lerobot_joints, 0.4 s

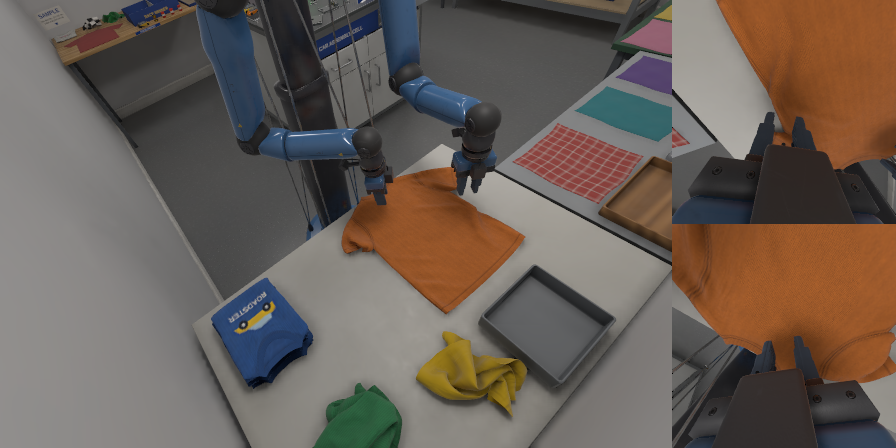R joints -35 -17 115 6 -92 -6, 285 -40 61, 1 14 -99, 67 -74 -10, 29. L joints -13 5 99 0 -103 -20, 454 128 91, 0 0 -100, -54 -84 0, 28. Torso joints 771. Base. Camera 798 -467 796, -56 28 -78, 61 78 -16
{"right_j1.pos": -35.4, "right_j2.pos": -17.1, "right_j3.pos": 114.7, "right_j4.pos": 6.3, "right_j5.pos": -92.3, "right_j6.pos": -6.0, "right_grip.pos": 31, "left_j1.pos": -13.1, "left_j2.pos": 4.8, "left_j3.pos": 98.5, "left_j4.pos": 0.2, "left_j5.pos": -103.4, "left_j6.pos": -19.8, "left_grip.pos": 30, "t1.pos": 770.6, "forward.pos": 0.0, "left.pos": 0.0, "turn_left.pos": 0.0}

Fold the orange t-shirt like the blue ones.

{"right_j1.pos": -36.9, "right_j2.pos": -12.9, "right_j3.pos": 110.8, "right_j4.pos": 8.4, "right_j5.pos": -89.9, "right_j6.pos": 8.0, "right_grip.pos": 31, "left_j1.pos": -10.9, "left_j2.pos": 15.7, "left_j3.pos": 84.0, "left_j4.pos": -0.2, "left_j5.pos": -99.6, "left_j6.pos": -9.0, "left_grip.pos": 30, "t1.pos": 770.7, "forward.pos": 0.0, "left.pos": 0.1, "turn_left.pos": 0.0}
